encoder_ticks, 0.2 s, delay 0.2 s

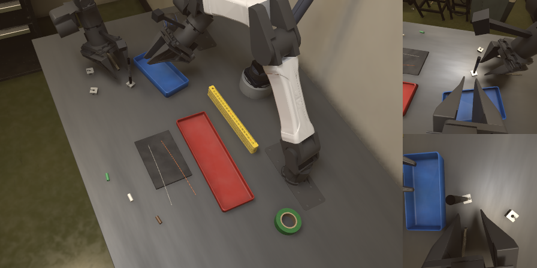R joints 5 23 103 62 69 70, 363 -176 37, -15 34 -93, 92 40 -1, 44. L joints 80 40 73 62 136 -105, 293 -132 106, 72 7 -69, 0 -100 -10, 22. Camera 560 558 858, -32 -45 -83, -89 45 10
2103,2311,3219,2749,2838,2847,44,2956,2507,2876,2749,3601,854,22

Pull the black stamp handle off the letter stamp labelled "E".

2146,2301,3273,2688,2836,2883,44,2935,2542,2842,2713,3617,862,22
